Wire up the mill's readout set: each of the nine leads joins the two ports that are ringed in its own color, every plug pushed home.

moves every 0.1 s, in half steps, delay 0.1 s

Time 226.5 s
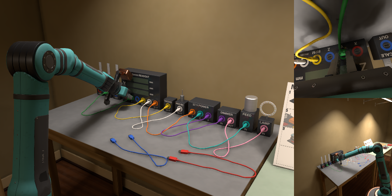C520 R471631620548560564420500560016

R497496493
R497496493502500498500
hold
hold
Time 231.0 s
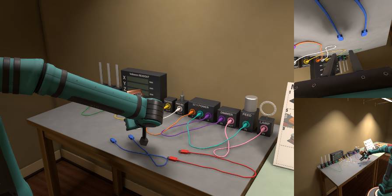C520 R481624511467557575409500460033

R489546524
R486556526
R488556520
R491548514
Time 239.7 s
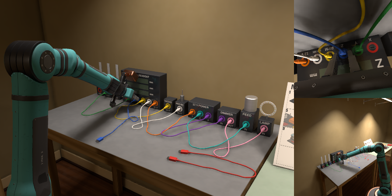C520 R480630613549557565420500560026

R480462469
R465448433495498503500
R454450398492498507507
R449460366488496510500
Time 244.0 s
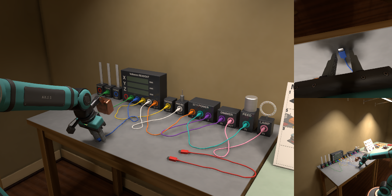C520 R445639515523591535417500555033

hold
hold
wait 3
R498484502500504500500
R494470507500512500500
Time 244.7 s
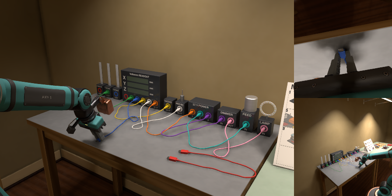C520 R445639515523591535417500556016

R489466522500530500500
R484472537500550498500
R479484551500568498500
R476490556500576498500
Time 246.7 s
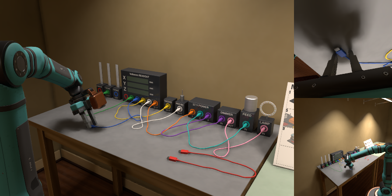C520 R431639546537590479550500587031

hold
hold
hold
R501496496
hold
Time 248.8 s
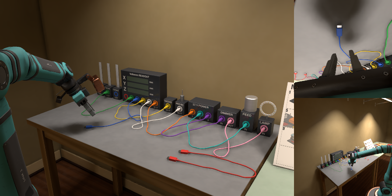C520 R433622547548585522457501590034

R502490502508412491500
R500492502509414494500
R500494500509420494500
R500496500511424496500
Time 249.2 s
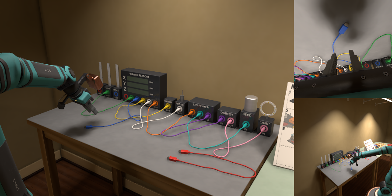C520 R434621548534582546419501559034

R500496500511430496500
R500496500509436498500
R500496500509440498500
R500496498508440500500
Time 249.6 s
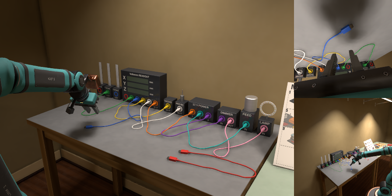C520 R434621548515579559403500524034

R500496498508440500500
R498496498508438500500
R498496498508434500500
R498496498510428502500
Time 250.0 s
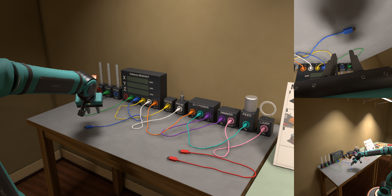C520 R434621548496577564400500494034

R498494498512422503500
R498496498511416504500
R499496496511412506500
R501496496509410506500
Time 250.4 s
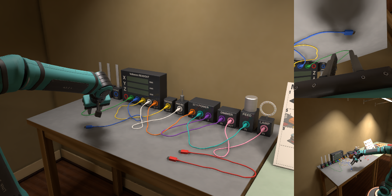C520 R434621547463573558416500446034

R501496494507410508500
R501496494506412509500
R502496492504412511500
R502498492502412511500
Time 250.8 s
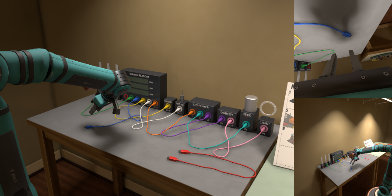C520 R434620547436568535452501412034

R502500492502420509500
R499506494500432508500
R495518493499452506500
R491526494497470503500
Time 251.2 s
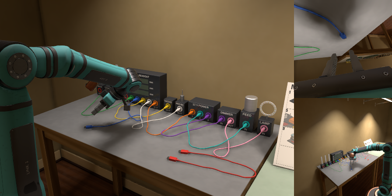C520 R435621546424565508491501400034

R493520496
hold
R498502498
hold
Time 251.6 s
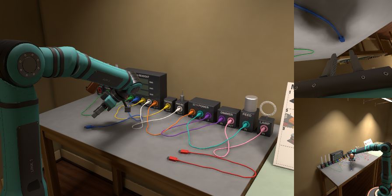C520 R434624546423564502497500400034

hold
R498500498
R490512498500498500500
R480526496500496500500
R470544496502492500500
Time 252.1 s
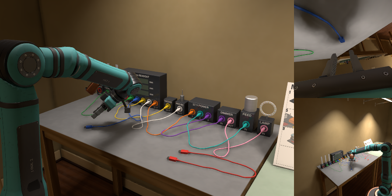C520 R433626546423564501498499400034

R466554495502492500500
R471556494500494500500
R480548496
R491534496
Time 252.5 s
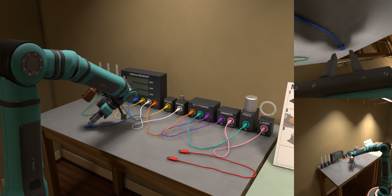C520 R428634545423564499501500400034

R497520497
R498508498
hold
hold
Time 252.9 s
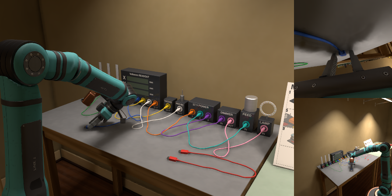C520 R427638545423564499501500400034

R498498498500498500466
hold
hold
hold
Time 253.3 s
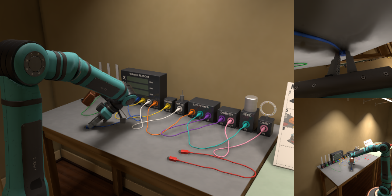C520 R427638545423564498502499400016

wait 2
R500472498
R501446504502504500500
R504424529502524498500
R505420560500548500500
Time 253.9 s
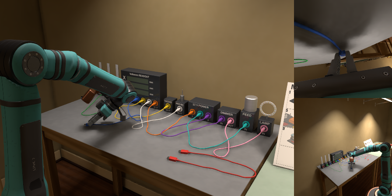C520 R427633546423564499501500400016

R509432590500570500500
R512448607502582500500
R514466616502588500500
R516476618502592500500
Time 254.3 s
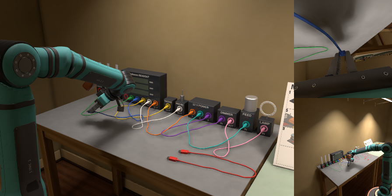C520 R429623563430565531458499409016

R516484618502592500500
R518490616504594499500
R518494616504592499500
R518494614502592498500
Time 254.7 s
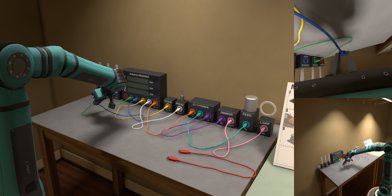C520 R432621583455565562419499442016

R518496608502586498500
R516498599502582498500
R515498585502570498500
R512498570502558498500
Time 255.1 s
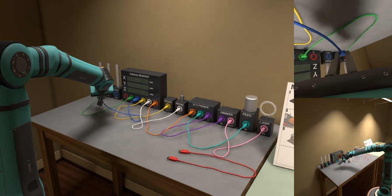C520 R435621600488565575401499485016

R508498559502548498500
R508498551502542498500
R505498544502538498500
R506498540502534498500
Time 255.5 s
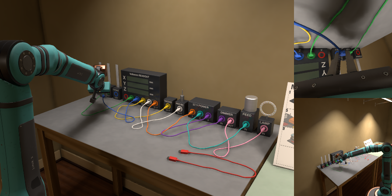C520 R437621608506565576400500508016

R506500540502532500500
R506500540502532500500
R505502542500536500500
R508504549500540500500
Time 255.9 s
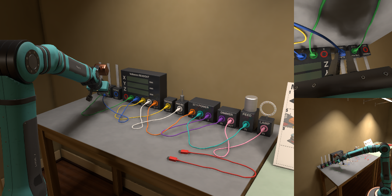C520 R438622616522565573404500529016

R509504553502542498500
R516512561502544498500
R524524571502544498500
R530534572502538498500
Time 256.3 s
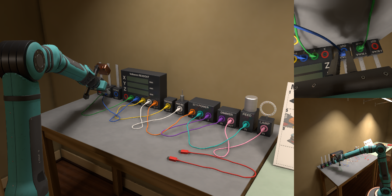C520 R440625626539564566414500551016

R530538562502526498500
R522530540
hold
R503504503500500500500
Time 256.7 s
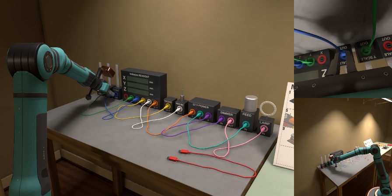C520 R445631635547564562420500560016

hold
R500498498
hold
hold
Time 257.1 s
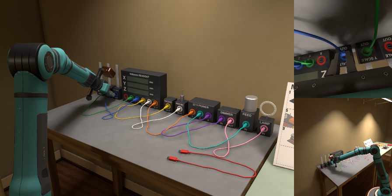C520 R445631635546564561420500560016

R500496502
R501494504
R503494507
R507496508
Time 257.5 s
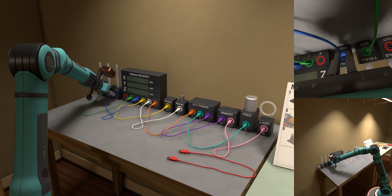C520 R445631636546564561420500560016

R508496510
R508496510
R508496510
R511496515
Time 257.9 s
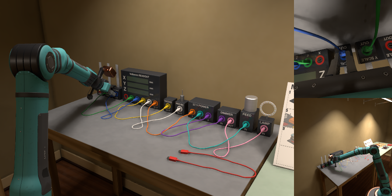C520 R446631637546565561420500560016

R513498517
R513496517
R514498519
R516498522
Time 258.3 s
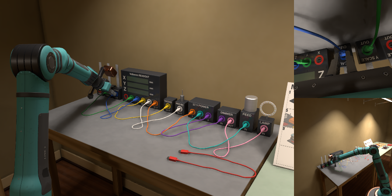C520 R446631638546565560420500560016

hold
R500498498502500498500
hold
hold
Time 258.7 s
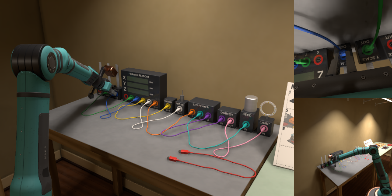C520 R447631638546565561420500560016

hold
hold
hold
R498496498500500500500
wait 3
R499496496500500500510
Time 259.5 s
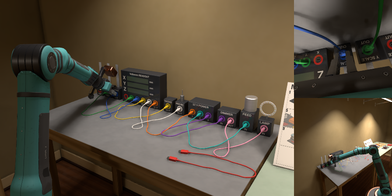C520 R447631638546565560420500560016

hold
hold
hold
hold
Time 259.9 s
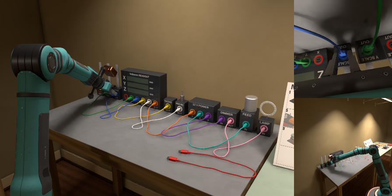C520 R446631638546565560420500560026

hold
R491480486504500499500
R484464468504498499500
R494450431500490502500
R513452401493480505510
R536464381491472506500
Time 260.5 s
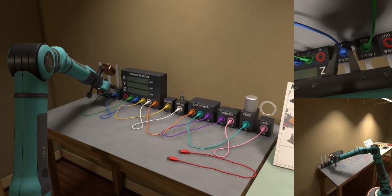C520 R445627634545564562419500559026

R549476377488468508500
R555486379489466506500
R558490382489466506500
R560492380489466504500
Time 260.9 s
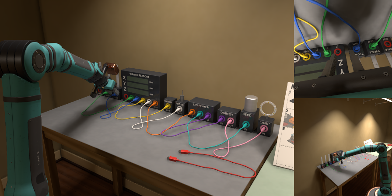C520 R453622612530570564409500542036

R561492378489464504500
R564494375491464502500
R565494369493462503500
R569496361494460501500
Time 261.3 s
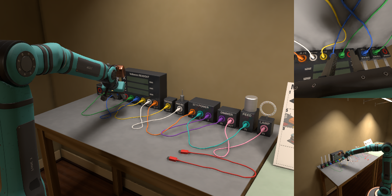C520 R463622592516574565403500524036

R571494358496458501500
R572494354496456499500
R574496354498456500500
R575496352498458500500
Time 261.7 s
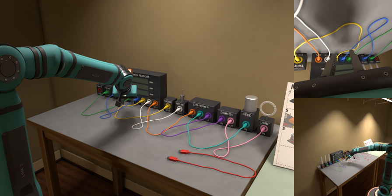C520 R475621568500576565400500500036

R575498352498458500500
R573498352498458500500
R575498352500456500500
R575498352500456500500
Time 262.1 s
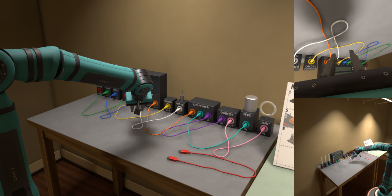C520 R487621544484576563403500476036

R575498350502458502500
R575500350502458502500
R575500350503458505500
R575498350505456505500
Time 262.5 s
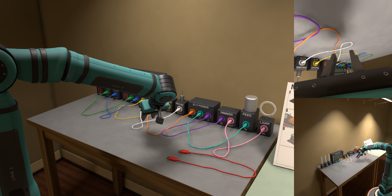C520 R499620519469574560412501453036

R575498350509456508500
R575498350510456510500
R575498350511458515500
R575500352513458517500
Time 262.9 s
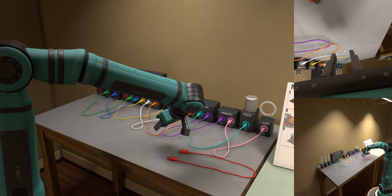C520 R512620494452569555425501433036

R568502363512460519500
R558506382511464517500
R538516416505474513500
R518526453502484509500
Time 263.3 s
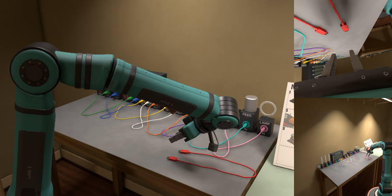C520 R523620473435559548441501419036

R502524480
R499516496
hold
hold
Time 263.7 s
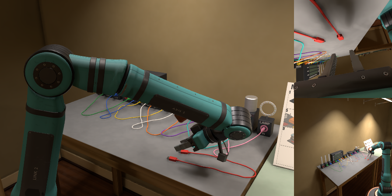C520 R524624468431557545445500416036

R498498500
hold
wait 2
R495498503
hold
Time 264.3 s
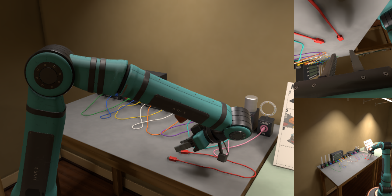C520 R524624468431557545445500416036

hold
hold
hold
R491512504500496500497
R484528509500494500500
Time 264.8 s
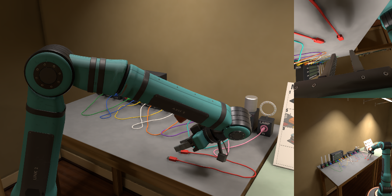C520 R524625469431557545445500416033

R479546514500492500500
R476556515500490500500
R479554512
R484548509
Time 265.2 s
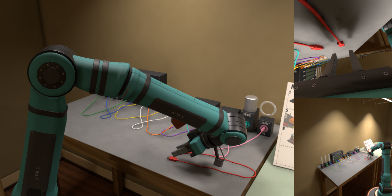C520 R520633471429557541450500414033

R491532504
R493518503
R496508501
hold
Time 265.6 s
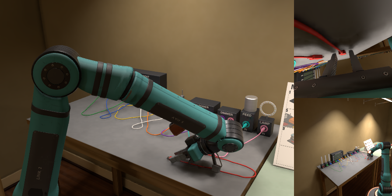C520 R519638472429557541450500413033

hold
R498498500500500500467
hold
hold
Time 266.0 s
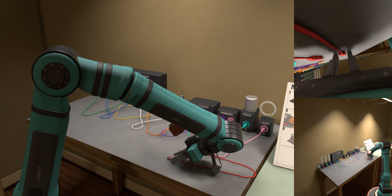C520 R519638472429557541450500413016

hold
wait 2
R498472502
R494448507498502498500
R476428536496512491500
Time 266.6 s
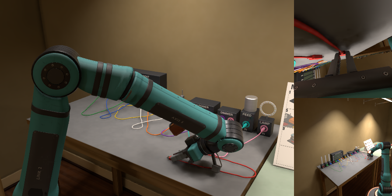C520 R519635472429557541450500413016

R452426572491526486500
R430438608486540481500
R414454627482548478500
R404468633484554478500
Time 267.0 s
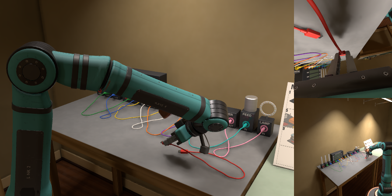C520 R510625486442566548435499424016

R394478631485558483500
R387484625488560487500
R380488620491560492500
R378492613495560495500
